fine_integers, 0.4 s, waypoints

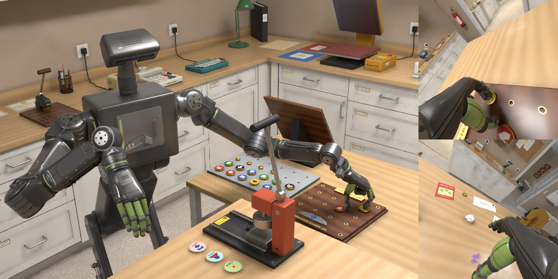R 503 -207 1114, 0 0 -100, 100 0 0, 96, tips 15 -12 123, 21 106 124, 4 106 125, -13 107 122, -28 104 102. L 475 657 844, 1 -1 -100, -60 -80 0, 45, tips 15 -16 125, 24 -75 125, 6 -76 125, -10 -40 66, -21 -39 59. Base. Camera 1567 -608 1822, -79 47 -40, 52 85 -4
50324,-20686,111432,-22198,-22204,-13,9600,1494,-1207,12305,2112,10564,12424,395,10632,12532,-1255,10668,12163,-2815,10435,10223,47485,65672,84423,29715,-9959,255,4455,1528,-1606,12456,2359,-7548,12529,620,-7576,12475,-969,-4007,6576,-2114,-3894,5926,0,0,0

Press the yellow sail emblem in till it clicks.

50582,-20387,111375,-22202,-22205,46,9600,1492,-1200,12307,2112,10562,12425,393,10631,12533,-1256,10666,12164,-2816,10434,10224,47448,65544,85448,29412,-9884,23,5186,1520,-1610,12455,2360,-8287,12592,722,-8273,12737,-972,-4008,6578,-2093,-3896,5939,19,5,-5
